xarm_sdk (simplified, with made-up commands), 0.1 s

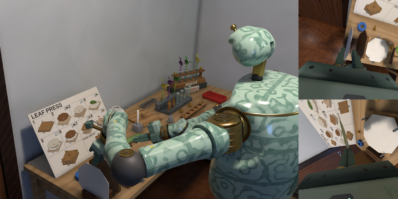R 493 70 992, 85 37 -38, -41 -1 -91, 0. L 481 327 1028, 41 0 -91, 1 -100 0, 22. Base. Camera -243 1082 1759, 51 -75 -42, -82 -57 4
right.set_servo_cartesian([493.5, 70.1, 992.1, -112.7, 8.6, -69.6])
right.set_gripper_position(1)
left.set_servo_cartesian([481.0, 326.5, 1028.2, 180.0, -24.3, 0.5])
left.set_gripper_position(169)
base.move(0.0, 0.0, 0.0)

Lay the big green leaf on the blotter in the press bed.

right.set_servo_cartesian([499.8, 90.0, 967.8, -113.7, 9.2, -69.3])
right.set_gripper_position(0)
left.set_servo_cartesian([480.8, 326.2, 1028.4, 180.0, -24.4, 0.4])
base.move(0.2, -0.1, 0.0)
